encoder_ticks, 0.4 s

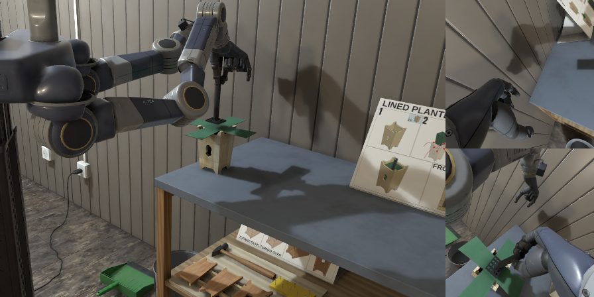R joints -31 94 -33 43 42 -89 4, 505 247 301, 1 4 -100, 58 81 4, 7, tips 15 36 124, 24 59 125, 6 57 125, -10 43 56, -22 42 51. L joints 27 103 71 20 -47 -86 -44, 642 518 254, -1 -8 -100, -100 3 0, 47, tips 15 -4 125, 15 -90 126, 6 -44 74, -10 -40 66, -22 -40 59. Torso joints 501. Base. Camera 174 -1099 577, 24 91 -34, 97 -24 5
1698,3121,1667,2540,2526,1030,2098,7,15,36,124,24,59,125,6,57,125,-10,43,56,-22,42,51,2360,3221,2859,2277,1511,1073,1549,47,15,-4,125,15,-90,126,6,-44,74,-10,-40,66,-22,-40,59,501,0,0,2048

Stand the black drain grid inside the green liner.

1700,3108,1665,2548,2521,1035,2104,0,17,51,119,22,48,121,6,51,123,-10,43,56,-21,42,51,2360,3220,2859,2276,1511,1073,1550,48,15,-4,125,15,-90,126,6,-44,75,-10,-40,66,-21,-40,59,501,0,0,2048
